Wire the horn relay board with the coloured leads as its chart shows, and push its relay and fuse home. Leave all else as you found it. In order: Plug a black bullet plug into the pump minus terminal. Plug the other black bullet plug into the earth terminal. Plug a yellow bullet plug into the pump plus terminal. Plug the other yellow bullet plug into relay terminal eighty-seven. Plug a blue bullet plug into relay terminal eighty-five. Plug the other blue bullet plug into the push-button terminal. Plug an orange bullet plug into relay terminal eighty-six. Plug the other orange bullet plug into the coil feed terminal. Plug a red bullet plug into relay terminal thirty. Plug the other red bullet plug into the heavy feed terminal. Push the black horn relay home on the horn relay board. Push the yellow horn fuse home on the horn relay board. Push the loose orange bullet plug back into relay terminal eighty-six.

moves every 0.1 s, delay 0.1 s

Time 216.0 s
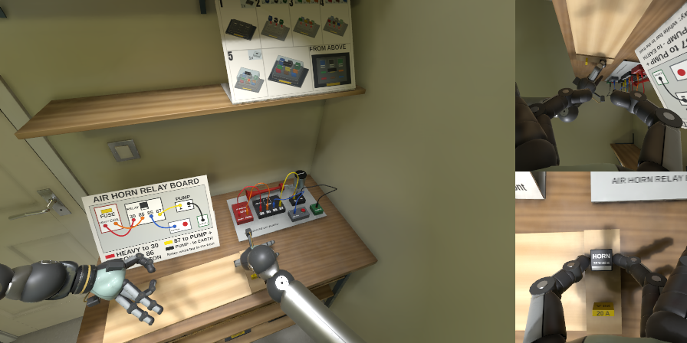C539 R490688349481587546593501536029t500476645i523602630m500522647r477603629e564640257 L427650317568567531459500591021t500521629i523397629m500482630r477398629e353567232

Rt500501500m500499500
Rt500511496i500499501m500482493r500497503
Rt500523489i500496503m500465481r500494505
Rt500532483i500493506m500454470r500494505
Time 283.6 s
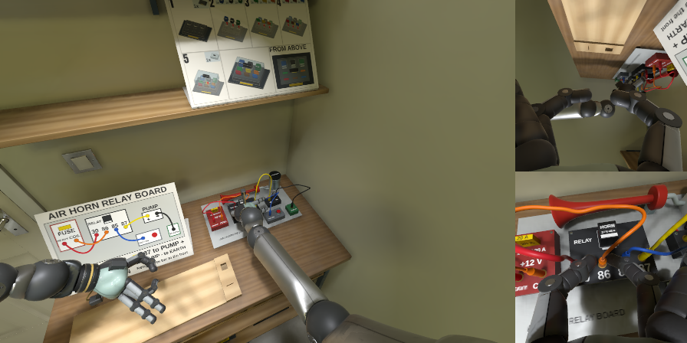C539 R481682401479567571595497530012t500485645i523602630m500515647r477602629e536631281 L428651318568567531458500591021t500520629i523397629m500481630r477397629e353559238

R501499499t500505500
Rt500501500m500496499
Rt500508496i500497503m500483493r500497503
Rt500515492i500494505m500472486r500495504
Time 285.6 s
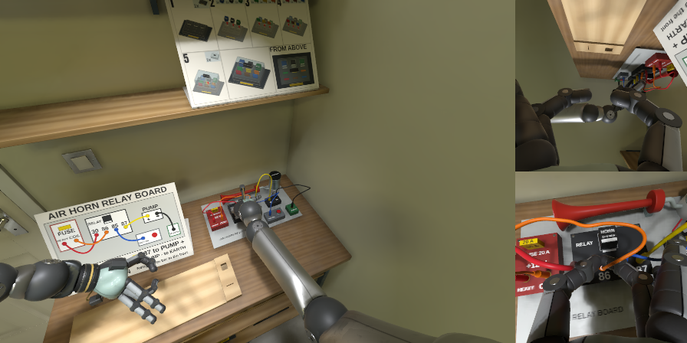C539 R481678401481570568595497530000t500491644i523588641m500506645r477581644e536630283 L428651318568567531458500591021t500520629i523397629m500481630r477397629e353559237

Rm500496501
Rm500495500
Rt500501499m500496498r500503498
Rt500504498i500504497m500494496r500500501
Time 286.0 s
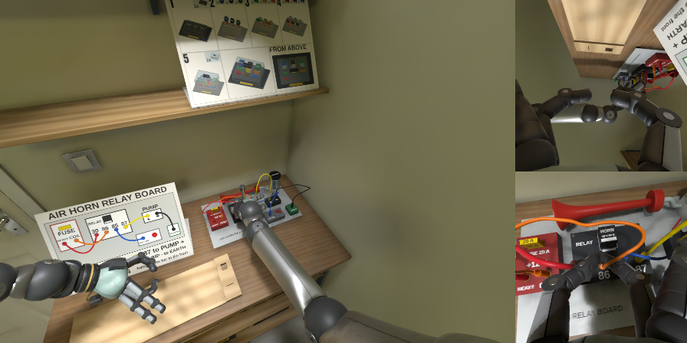C539 R481678401481571568595497530000t500489645i523597634m500505648r477601629e536630283 L428651318568567531458500591021t500520629i523397629m500481630r477397629e353559238

R501499499t500501499m500499497r500500501
Rt500496500i500504496m500507499
Rt500493501i500503497m500511501r500500499
Rm500511501
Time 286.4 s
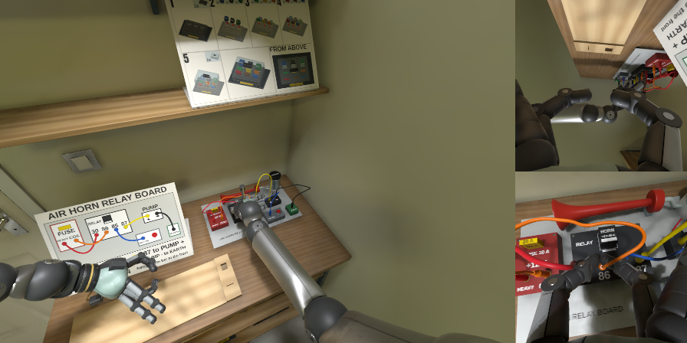C539 R481678401481571568595497530001t500488644i523600631m500508646r477602629e536630283 L428651318568567531458500591021t500520629i523397629m500481630r477397629e353559237

Rm500509501
Rt500497500m500503500r500504497
Rr500504496
Rt500498500m500499500
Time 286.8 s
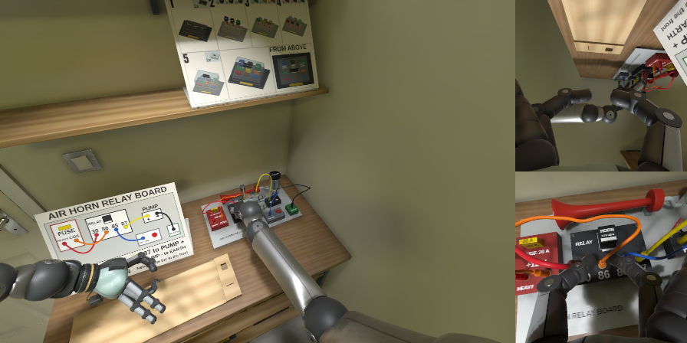C539 R481678401481571568595497530015t500484645i523602629m500517647r477600632e536630283 L428651318568567531458500591021t500520629i523397629m500481630r477397629e353559238

R501499499502500501500r500501499
R501499498505500502500m500499500
R502500497508500504500
R503500497510500505500
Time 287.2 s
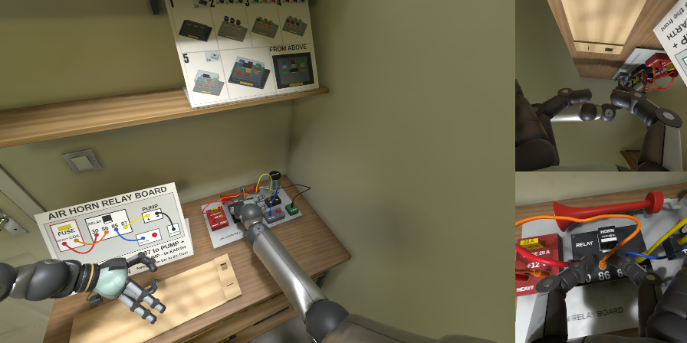C539 R481678401479567571595498530016t500483645i523602629m500516647r477603629e536631281 L428651318568567531458500591021t500520629i523397629m500481630r477397629e353559237

R503501497511500505500e509507490
R502500497509500505500
R502500498505500503500t500501500
hold
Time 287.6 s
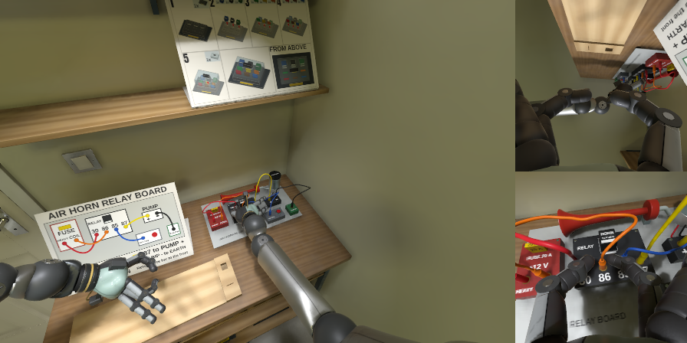C539 R481679400475555580596500530016t500482645i523602629m500516647r477603629e540634277 L428651318568567531458500591021t500520629i523397629m500481630r477397629e353559238

hold
hold
Rt500502500m500497500
Rt500505500m500494500
R502499500m500495500
